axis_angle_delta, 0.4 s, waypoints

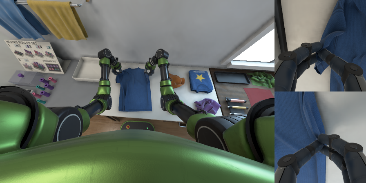R 602 -82 875, 0 0 -100, 14 -99 0, 0, tips 0 -4 146, 12 5 147, -12 5 148. L 600 219 869, 5 11 -99, -8 -99 -12, 0, tips 0 5 146, 12 -6 148, -12 -7 148. Base. Head 3 66. Camera 94 3 1600, 40 2 -91, 5 -100 0

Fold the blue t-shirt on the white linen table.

right position: 0.9 -4.5 0.5; rotation: 0.03 0.01 -1.00 2.3; thumb: 0.0 2.6 -1.6; index: 0.0 -1.9 -1.0; middle: 0.0 -2.3 -1.3
left position: 0.9 2.5 0.0; rotation: 0.93 0.37 0.04 7.4; thumb: 0.0 -2.8 -1.7; index: 0.0 2.3 -1.3; middle: 0.0 2.3 -1.2
base: 0.0 0.0 0.0
